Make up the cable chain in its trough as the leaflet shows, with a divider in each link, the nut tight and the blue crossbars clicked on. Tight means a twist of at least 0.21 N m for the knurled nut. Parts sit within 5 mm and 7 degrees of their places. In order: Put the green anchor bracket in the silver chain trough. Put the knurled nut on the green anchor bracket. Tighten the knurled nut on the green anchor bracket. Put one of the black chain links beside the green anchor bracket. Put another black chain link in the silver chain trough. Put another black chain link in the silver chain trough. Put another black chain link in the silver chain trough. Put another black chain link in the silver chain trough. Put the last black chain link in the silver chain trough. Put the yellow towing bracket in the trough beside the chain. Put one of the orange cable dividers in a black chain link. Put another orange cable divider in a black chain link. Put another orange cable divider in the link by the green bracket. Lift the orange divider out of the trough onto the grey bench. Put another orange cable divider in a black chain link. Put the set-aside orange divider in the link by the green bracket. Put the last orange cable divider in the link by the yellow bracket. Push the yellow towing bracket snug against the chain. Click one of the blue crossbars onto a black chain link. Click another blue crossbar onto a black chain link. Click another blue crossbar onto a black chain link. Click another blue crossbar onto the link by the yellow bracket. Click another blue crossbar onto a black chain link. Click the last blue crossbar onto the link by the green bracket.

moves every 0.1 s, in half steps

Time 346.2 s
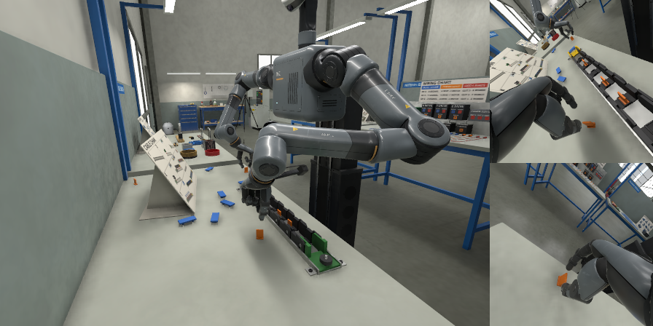C514 R499591569500600500595500530016t517524623i526570625m506543574r487540567e499480609 L508579410498600504531505405012t517474623i525434625m506456575r487460567e601526392

R500512500
R500504500
hold
hold
R501500502t501506500i500496500
R501500502502500499500t500507500i499495500
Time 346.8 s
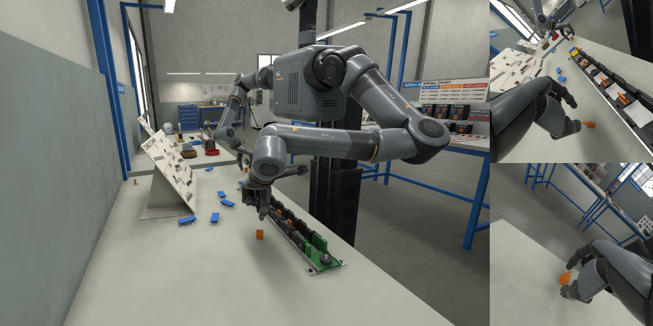C514 R499593569500600500595500530018t517522624i526570625m506544575r487540567e499481608 L508579410498600504531505405012t517474623i525434625m506456575r487460567e601526392

Rt500507500i499495500
Rt500506500i500494500
Rt500505500i499494500
Rt500506500i499494500
Rt501504499i500496499m500500499
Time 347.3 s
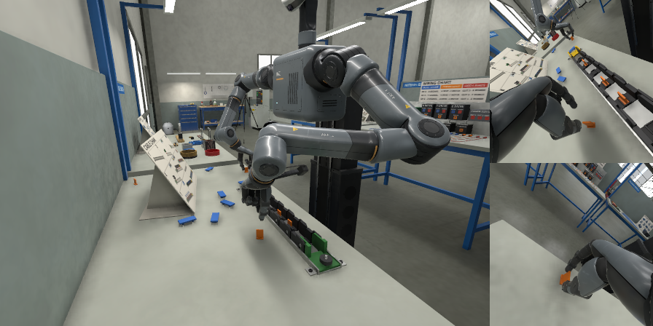C514 R500593570501600501595499530007t516530625i525563626m506544575r487540567e498481608 L508579410498600504531505405012t517474623i525434625m506456575r487460567e600526392

Rt501508497i499493497m500500497r500500498
Rt502511496i499489496r500500497
Rm500500497r500500497
Rt502511497m500500497r500500497
Rm500500497r500500497
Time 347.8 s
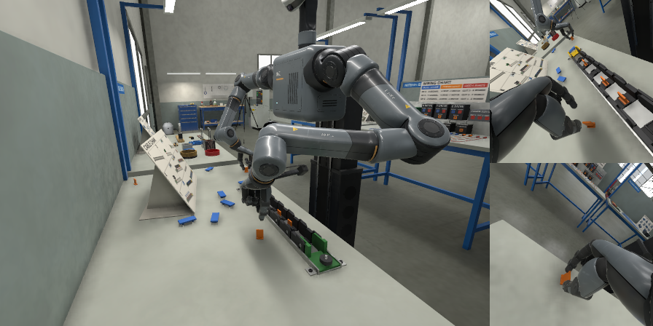C514 R499593570501600501595499530006t516531623i525563625m506544571r487540563e498481608 L508579410498600504531505405012t517474623i525434625m506456575r487460567e601526392

Ri499489496m500500497r500500497
hold
Rt503511497m500500497r500500497
R500498500
R500482500500502500500t503508498i499492498m500500497r500501497
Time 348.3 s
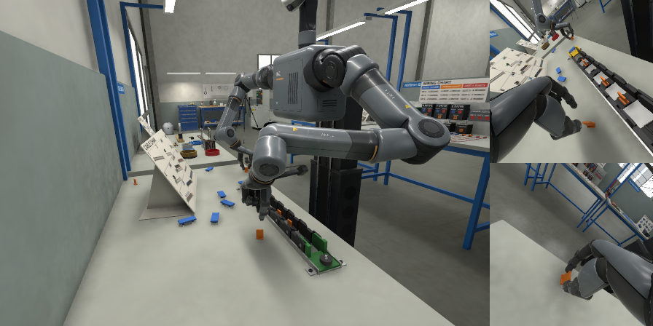C514 R500593570501600501595499530006t516531623i525563625m506544567r487540559e498481608 L508579410498600504531505405012t517474623i525434625m506456575r487460567e601526392

R501464497499508498500t503507498i500493498m500500497
R505450479496530491500m500500498r500502499
R510442462492554481500t502506499i500494498m500500501r500501501
R513446445487568477500
R514456432483574475500t501506499m500500502r500500502
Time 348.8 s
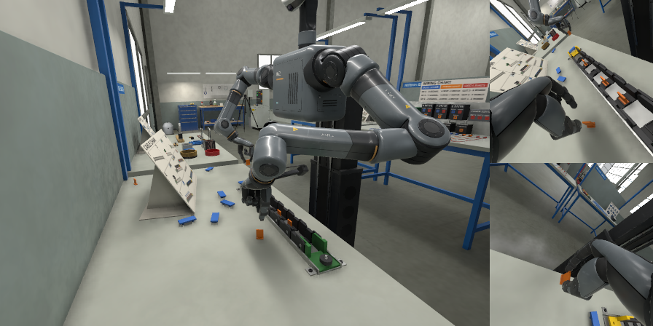C514 R501581563509599496600491501007t517530624i525563625m506544565r487542558e502472610 L508579410498600504531505405012t517474623i525434625m506456575r487460567e600526392

R517466421480576475500t501506499m500500502
R520470412478576474500i499495499
R522476398473574477500t502505499r500499501
R523482388470570481500m500500501
R522488383473564485500
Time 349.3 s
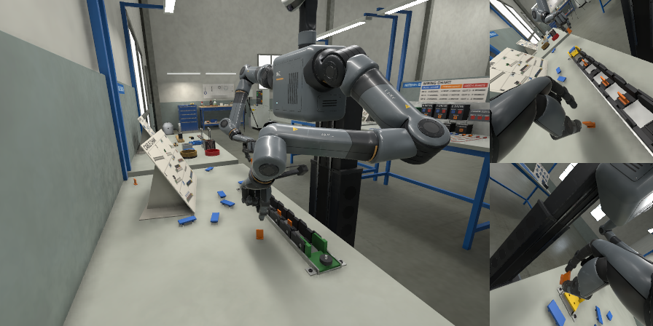C514 R506572534517591463569462438007t517530624i525563625m506544567r487541560e506471611 L508579410498600504531505405012t517474623i525434625m506456575r487460567e600526392

R520492380475558488500t501505499r500500501e501536504
R520496380478550493500m500500501
R520500380483542497500
R521502377489536498500
R518504377496530498500
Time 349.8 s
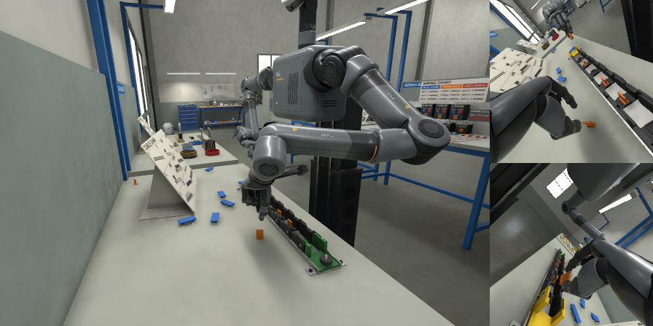C514 R511572501503583444535447423007t517530624i525563625m506544569r487541561e507489612 L508579410498600504531505405012t517474623i525434625m506456575r487460567e601527391

R515506376504524495500
R514508375512520492500
R513510373523516484500
R510512372534510475500
R510514380545506462500e412584364
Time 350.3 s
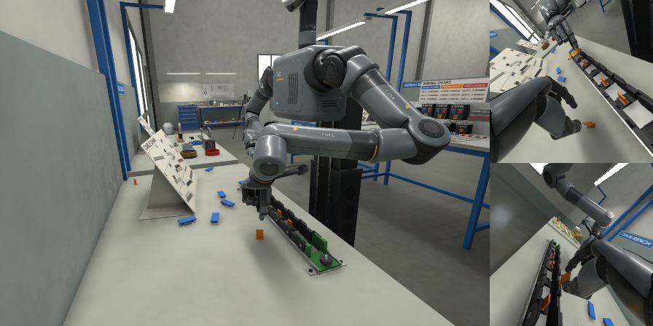C514 R516576467506591458515458411007t517530624i525563625m506544569r487541561e504524594 L508578411498600504531504405012t517474623i525434625m506456575r487460567e600527391

R511520396552502452500e398548349
R511532427549500455500
R507542457540500466500
R504546481521500481500
R502544496507500493500
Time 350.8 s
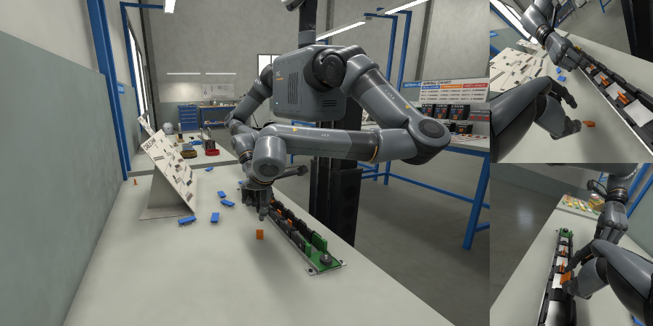C514 R518585451537593494505491401007t517530624i525563625m506544569r487541561e485531565 L508579410498600504531505405012t517474623i525434625m506456575r487460567e601526392

R499528503
hold
hold
hold
hold
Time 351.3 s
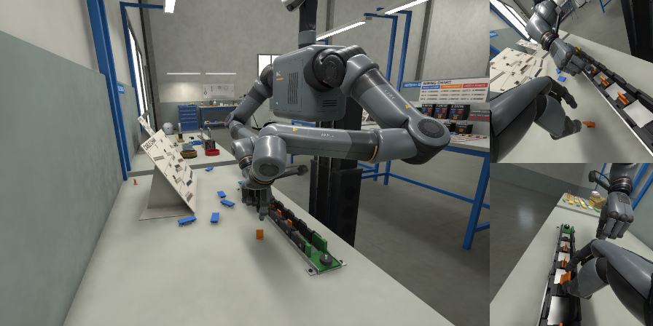C514 R518590452538592495505492400007t517530624i525563625m506544569r487541561e486532565 L508579410498600504531505405012t517474623i525434625m506456575r487460567e600526392

R501500502498494501500
R502500503497488499500
R500504500
R500508500499498498500
R500508500
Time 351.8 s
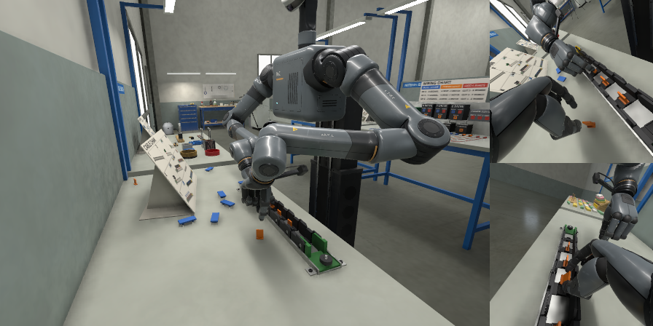C514 R519591452539592495510491401007t517530624i525563625m506544569r487541561e483530564 L508579410498600504531505405012t517474623i525434625m506456575r487460567e600526392

R500506500
R500504500
R500504500
R500504500
R500504500
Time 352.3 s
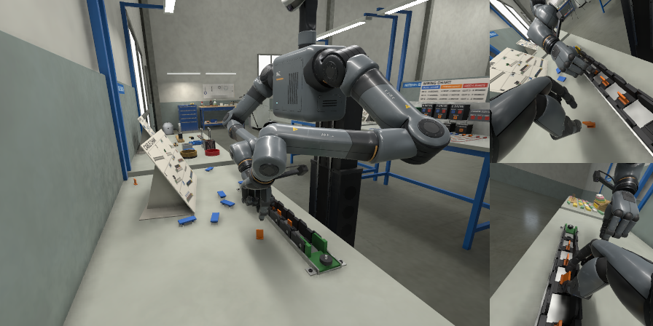C514 R519592452539592495510490401007t517530624i525563625m506544569r487541561e484530563 L508579410498600504531505405012t517474623i525434625m506456575r487460567e601526392

hold
R500502500
R500504500
R500500500
hold
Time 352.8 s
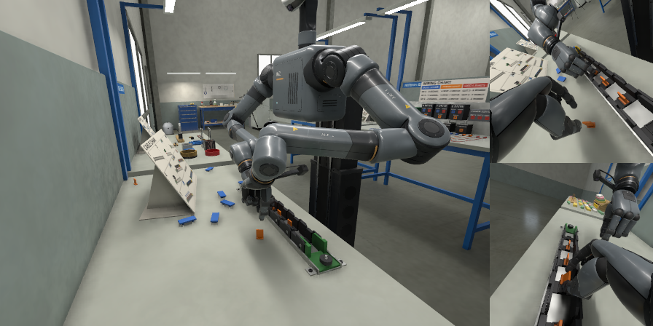C514 R519592452539592495510490401007t517530624i525563625m506544569r487541561e484530563 L508579410498600504531505405012t517474623i525434625m506456575r487460567e601526392

hold
hold
hold
Rt500505499
hold
R498500501
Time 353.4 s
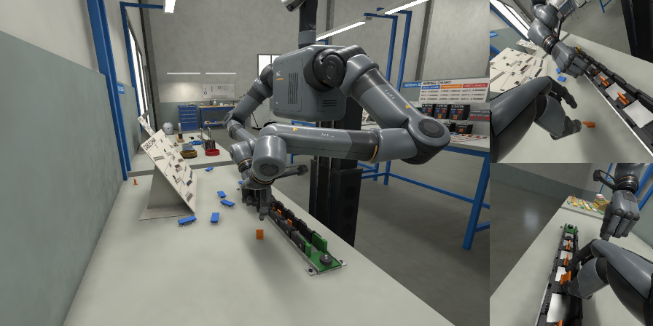C514 R519592452539592495510490401007t516530624i525563625m506544569r487541561e484530563 L508579410498600504531505405012t517474623i525434625m506456575r487460567e601526392

R495500503498498501500
R493500504
R494500502
R498500504497502509500
R503500508491504523500
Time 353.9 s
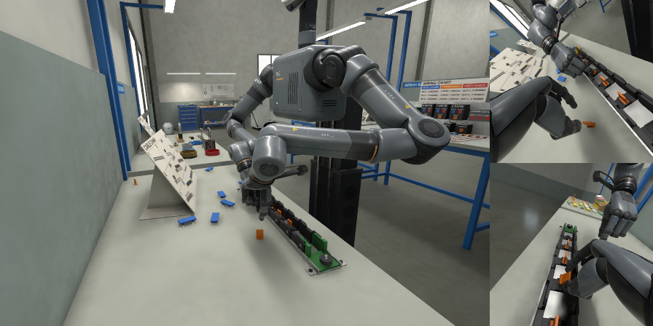C514 R517592453536593494511489401007t516530624i525563625m506544569r487541561e484530565 L508579410498600504531505405012t517474623i525434625m506456575r487460567e601526392

R507498510488508532500
R508498512488510535500
R511500512488508535500
R510502510488508535500
R507500510488508532500
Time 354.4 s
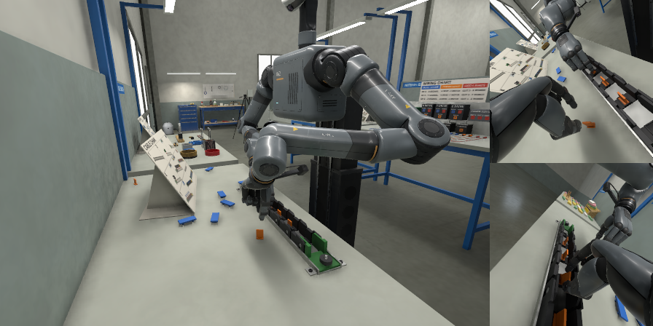C514 R519592455505598481509481402007t516530624i525563625m506544569r487541561e503539574 L508579410498600504531505405012t517474623i525434625m506456575r487460567e600526392

R507502510490506528500
R506504505503504522500
R506504498517502518500
R504506492523500513500
R504506488526500509500
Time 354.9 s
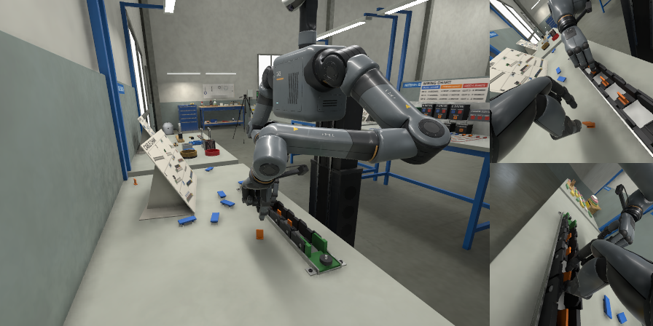C514 R520593455485598487511489401007t516531624i525564625m506544569r487541561e512544572 L508579410498600504531505405012t517474623i525434625m506456575r487460567e601526392

R504504492518500505500
R501502497507500503500
hold
hold
Rt501503499i499495499
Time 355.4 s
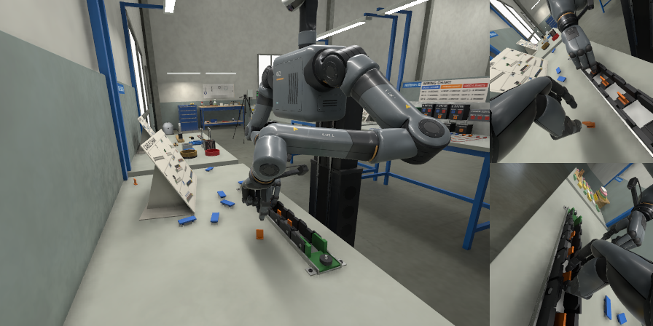C514 R520593454482598495511497401006t516531624i525564625m506544569r487541561e511545567 L508579410498600504531505405012t517474623i525434625m506456575r487460567e601526392

R498502501t501501500i500498500
Rt500499500i500501500
hold
Rt500498500i500501500
Rt500497500i500502500
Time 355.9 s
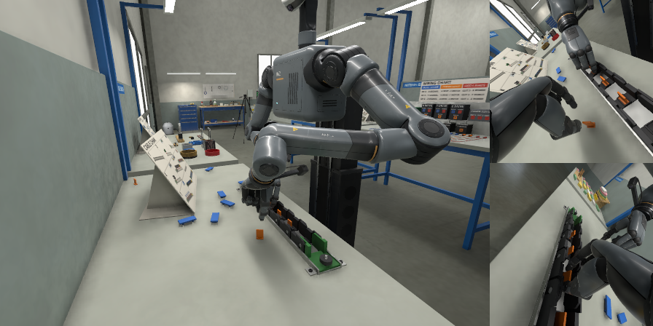C514 R520593455482598495511497401009t516530624i525566626m506544569r487541561e511545568 L508579410498600504531505405012t517474623i525434625m506456575r487460567e600526392

Rt500495500i500504500
Rt500493500i500506500m500500503r500499503
Ri500503500m500500505r500499504
Rr500499504
Rt501499500m500500503r500500503
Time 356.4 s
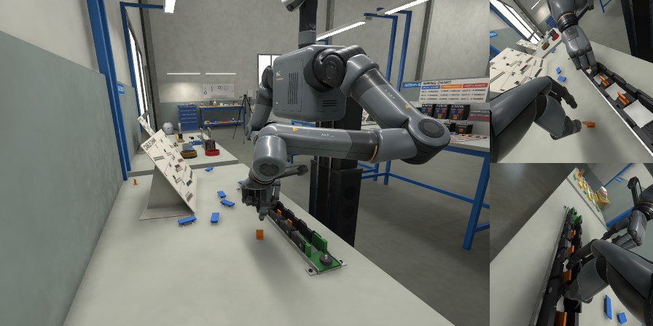C514 R520593455482598495511497401019t516522624i526571626m506544573r487540565e511545568 L508579410498600504531505405012t517474623i525434625m506456575r487460567e600526392

hold
hold
Rm500500501
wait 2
R500498500t500497500i500502500
Rt500495500i501504500
R500498500
R500492500
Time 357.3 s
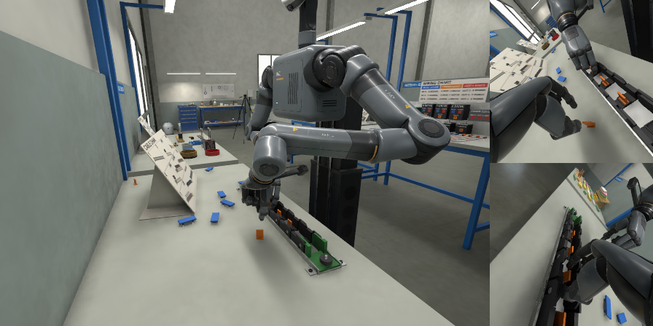C514 R520593454482598495511497401024t517518624i526574626m506544575r487540566e511545567 L508579410498600504531505405012t517474623i525434625m506456575r487460567e601526392

R500468500
R500446500e482496495
R500436500e480494492
R500442500e484496491
R500464500
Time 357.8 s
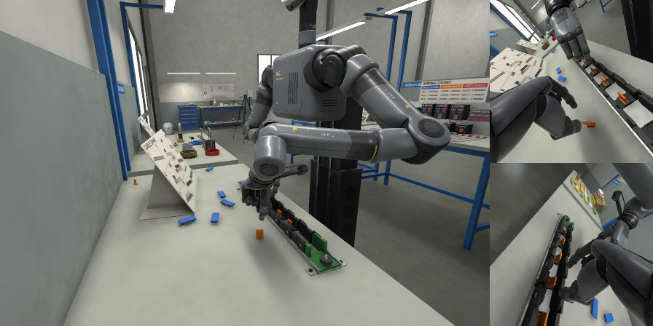C514 R520581454482598495511497401026t517517624i526575626m506544575r487540566e507544566 L508579410498600504531505405012t517474623i525434625m506456575r487460567e601526392

hold
hold
hold
B500500503
B500500513
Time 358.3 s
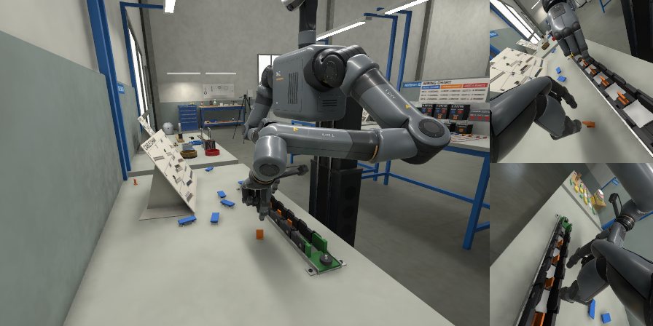C514 R520578454482598495511497401026t517517624i526575626m506544575r487540566e507544566 L508579410498600504531505405012t517474623i525434625m506456575r487460567e601526392

B500500527
L502500499 B500500542
L503500498 B500500554
R502500499 B500500562
B500500568
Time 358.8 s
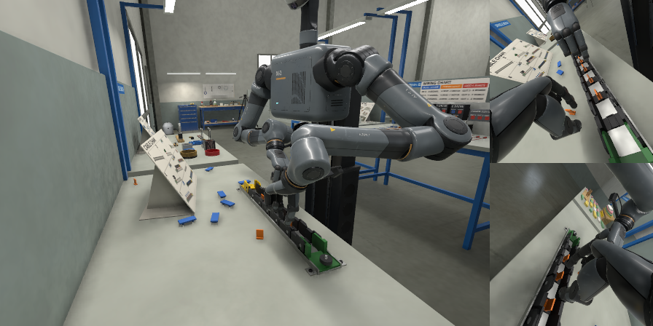C514 R529578446483598492530497405026t517517624i526575626m506544575r487540566e497544554 L526579400497600504549505413012t517474623i525434625m506456575r487460567e618526398

B500500572
B500500573
B500500571
B500500566
B500500559
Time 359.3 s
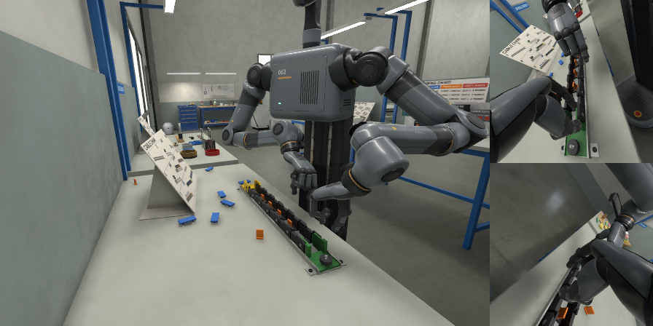C514 R545578437486598488554497416026t517517624i526575626m506544575r487540566e484544533 L554579392496600503570505429012t517474623i525434625m506456575r487460567e643526415

B500500549
B500500537
B500500524
hold
R498500501 L497500499
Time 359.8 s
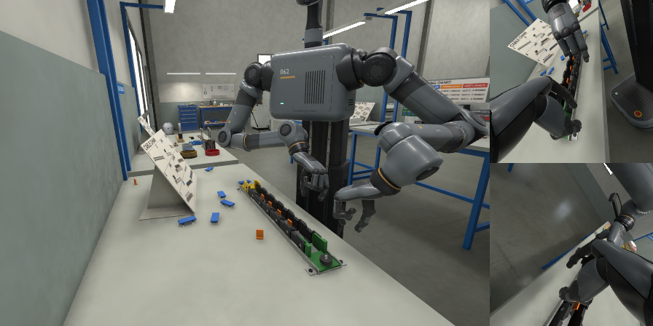C514 R551578435487598486562497422026t517517624i526575626m506544575r487540566e481544522 L565579391496600502577505436012t517474623i525434625m506456575r487460567e653526425

hold
L498500501
hold
hold
R496492498500498500500
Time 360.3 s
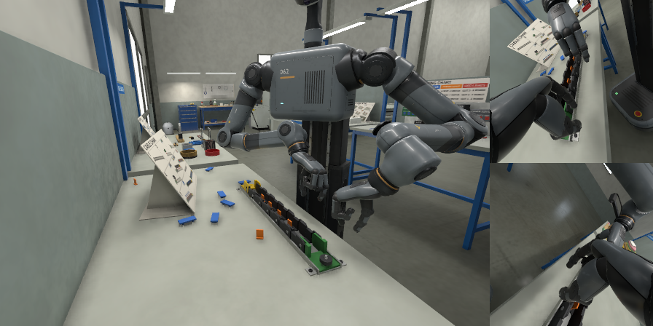C514 R551578435487598486562497422026t517517624i526575626m506544575r487540566e481544522 L564579391496600502577505436012t517474623i525434625m506456575r487460567e652526424

R486486493502496499500
R455484477505484497500
R424484460508472494500
R406488447511466495500
R400498442513464494500
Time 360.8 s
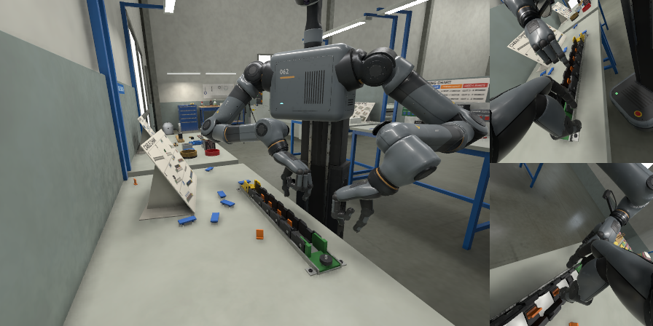C514 R533575426493599491577500437026t517517624i526575626m506544575r487540566e465533514 L564579391496600502577505436012t517474623i525434625m506456575r487460567e652526424

R399504440514464495500e433420444
R398512439514464495500e454432439
R404526444514466495500e477452441
R416538451512472497500e495472443
R448540470506482498500
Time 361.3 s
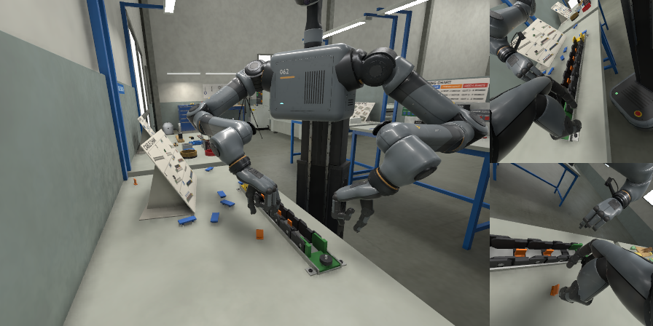C514 R510580412499600502592502461026t517517624i526575626m506544575r487540566e455518499 L564579391496600502577505436012t517474623i525434625m506456575r487460567e652526424

R478532489503492501500
R494518499
R501504502500500500500
hold
hold
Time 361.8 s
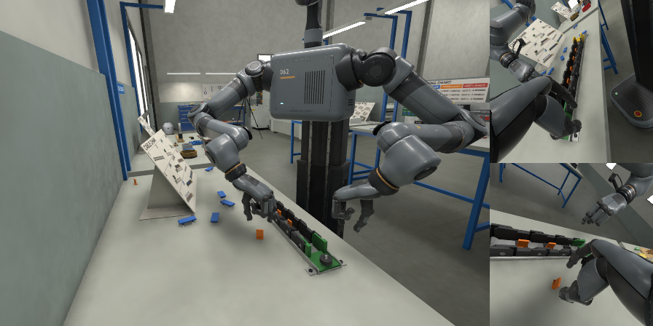C514 R507585411499600503593502464026t517517624i526575626m506544575r487540566e456518496 L564579391496600502577505436012t517474623i525434625m506456575r487460567e652526424

R500520500500502500500t500504500i500496500
R500540500500504500500t500507499i499493498m500500499
R500542500t500504500i500497500m500499500
R500536500t500501500m500499500
R500524500i500502500m500500501
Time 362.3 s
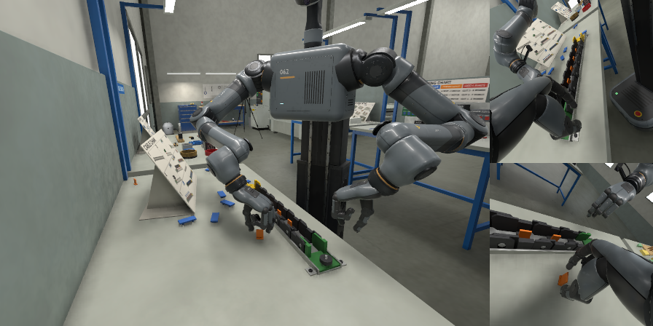C514 R507594411500600503593502463019t517522624i526571625m506543575r487540566e458522496 L564579391496600502577505436012t517474623i525434625m506456575r487460567e652526424

R500512500
hold
hold
hold
R499500503t500505500i500496500
hold
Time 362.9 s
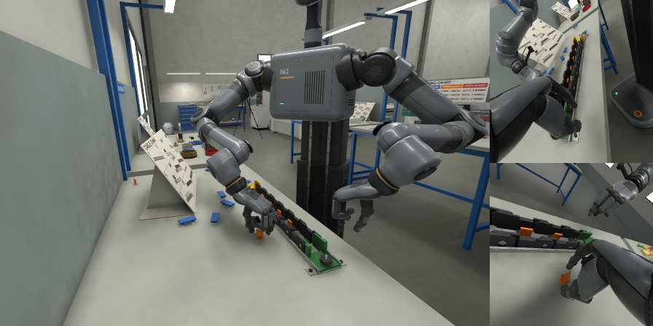C514 R507595411499600503593502463016t517524624i526569625m506544575r487540566e459522496 L564579391496600502577505436012t517474623i525434625m506456575r487460567e652526424

Rt500505500i500496500
Rt500504500i500496500
Rt500504500i500496500
Rt500504500i500496500
Rt500504500i500496500
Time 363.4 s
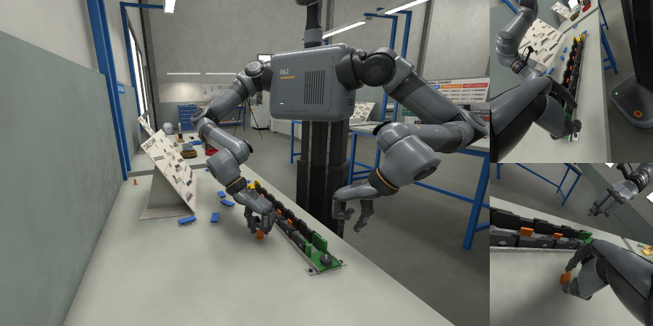C514 R507595411499600503593502463008t517530624i525564625m506544575r487540566e459522496 L564579391496600502577505436012t517474623i525434625m506456575r487460567e652526424

Rt500502500i500499500m500500499
Rt501505498i500495498m500500498r500500499
Rt501509497i499492497m500500497r500500497
Rt501510497i499491497m500500497
Ri499491497m500500497r500500497
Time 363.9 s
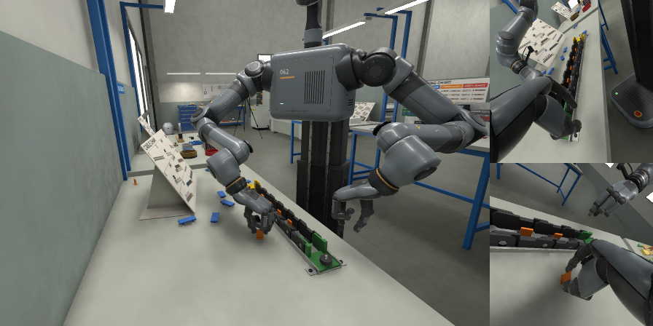C514 R507595411499600503593502463006t516531623i525563624m506544572r487540563e459522496 L564579391496600502577505436012t517474623i525434625m506456575r487460567e652526424

Rm500500497r500500497
Rm500500497
Rm500500497r500500497
R500496500
R500480500t502507498i499494498m500500497r500501497
